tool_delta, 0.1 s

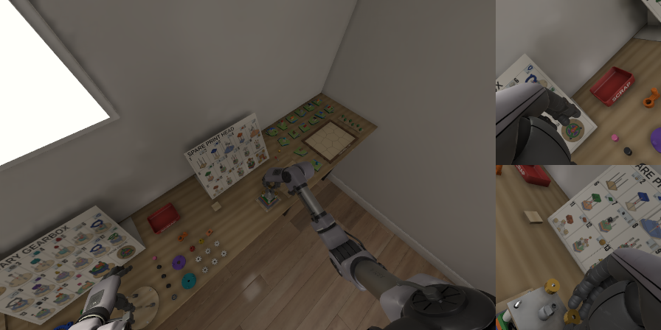R 114 802 377, 1 100 1, -92 1 38, 14, tips 15 33 125, 22 64 125, 5 61 125, -12 42 56, -28 39 52. L -380 690 -34, 0 100 0, 47 0 -88, 96, tips 15 12 123, 26 -105 124, 5 -106 125, -16 -106 122, -40 -102 103. Base. Head -28 58. Camera 910, 0 85 53, 100 0 0

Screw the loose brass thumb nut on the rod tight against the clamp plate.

R500500499499501442510t500494500i500504500m500506500r500499505l500499505 L500500500 B500500500
